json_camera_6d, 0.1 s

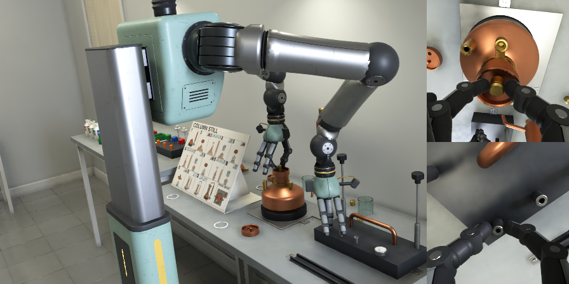R 341 239 1331, 10 97 20, -4 21 -98, 12, tips 0 -16 145, 23 102 129, 0 13 147, -23 102 129. L 225 77 1538, 9 97 23, 84 -19 51, 15, tips 0 16 145, 23 -84 143, 0 -17 147, -23 -79 145. Base. Camera 674, -11 -96 -26
{"right": {"position": [0.341, 0.239, 1.331], "rotation": [0.994, -0.090, -0.061, -0.041, 0.208, -0.977], "gripper": 0.012, "thumb": [0.000, -0.016, 0.145], "index": [0.023, 0.102, 0.129], "middle": [0.000, 0.013, 0.147], "ring": [-0.023, 0.102, 0.129]}, "left": {"position": [0.225, 0.077, 1.538], "rotation": [-0.541, -0.144, 0.828, 0.836, -0.194, 0.513], "gripper": 0.015, "thumb": [0.000, 0.016, 0.145], "index": [0.023, -0.084, 0.143], "middle": [0.000, -0.017, 0.147], "ring": [-0.023, -0.079, 0.145]}, "base": [0.000, 0.000, 0.000]}

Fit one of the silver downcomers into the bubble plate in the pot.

{"right": {"position": [0.341, 0.239, 1.331], "rotation": [0.994, -0.091, -0.061, -0.041, 0.208, -0.977], "gripper": 0.000, "thumb": [0.000, -0.010, 0.145], "index": [0.023, 0.103, 0.129], "middle": [0.000, 0.009, 0.147], "ring": [-0.023, 0.103, 0.129]}, "left": {"position": [0.225, 0.077, 1.538], "rotation": [-0.541, -0.144, 0.828, 0.836, -0.194, 0.513], "gripper": 0.016, "thumb": [0.000, 0.017, 0.145], "index": [0.023, -0.085, 0.143], "middle": [0.000, -0.017, 0.146], "ring": [-0.023, -0.080, 0.145]}, "base": [0.000, 0.000, 0.000]}
